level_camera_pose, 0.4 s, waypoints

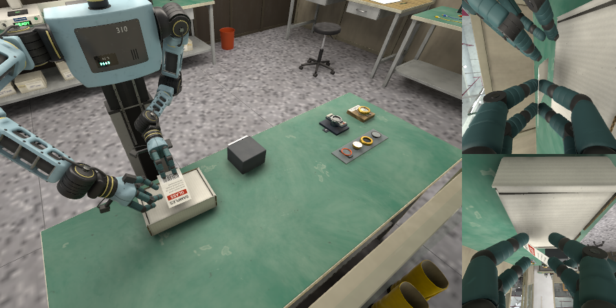R -247 623 447, 59 74 32, -48 1 87, 24, tips 19 -20 131, 19 20 131, -19 20 131, -19 -19 131. L -211 610 526, 45 34 -83, -17 94 30, 0, tips 18 5 130, 19 -6 130, -19 -6 131, -19 4 131. Base. Camera 752, -1 70 71, 100 1 0
R438656362559574532452501587024t500500500i500500500m500500500r500500500 L447653381545534417483594530000t500500500i500500500m500500500r500500500 B500500500

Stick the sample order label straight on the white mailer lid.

R440656363559574532452501587023t500500501 L447655382546534418483594529000t500488493i500519489m500522488r500478487
